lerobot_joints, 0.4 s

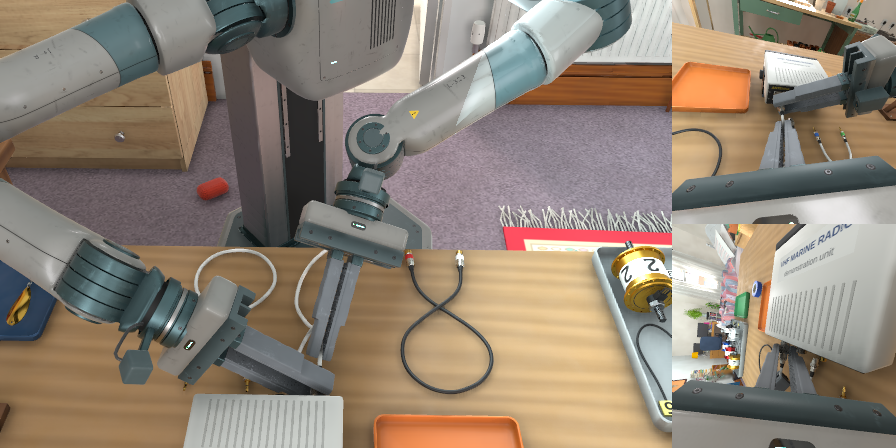R joints -44 84 37 113 117 -34 44, 563 -447 54, 63 56 -54, -35 -41 -84, 17. L joints 99 -17 -109 93 36 -44 111, 523 -409 49, 44 -70 -57, -64 -68 34, 4. Torso joints 470. Camera 879 -677 677, -56 46 -69, 63 77 0
{"right_j1.pos": -43.9, "right_j2.pos": 83.8, "right_j3.pos": 36.9, "right_j4.pos": 112.9, "right_j5.pos": 117.2, "right_j6.pos": -34.5, "right_j7.pos": 43.6, "right_grip.pos": 14, "left_j1.pos": 99.1, "left_j2.pos": -17.1, "left_j3.pos": -108.8, "left_j4.pos": 92.6, "left_j5.pos": 36.0, "left_j6.pos": -44.4, "left_j7.pos": 111.1, "left_grip.pos": 3, "t1.pos": 470.5}

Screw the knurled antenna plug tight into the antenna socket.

{"right_j1.pos": -44.3, "right_j2.pos": 89.2, "right_j3.pos": 39.7, "right_j4.pos": 113.9, "right_j5.pos": 106.4, "right_j6.pos": -41.9, "right_j7.pos": 57.0, "right_grip.pos": 25, "left_j1.pos": 99.1, "left_j2.pos": -17.0, "left_j3.pos": -108.9, "left_j4.pos": 92.6, "left_j5.pos": 36.1, "left_j6.pos": -44.4, "left_j7.pos": 111.0, "left_grip.pos": 0, "t1.pos": 470.6}
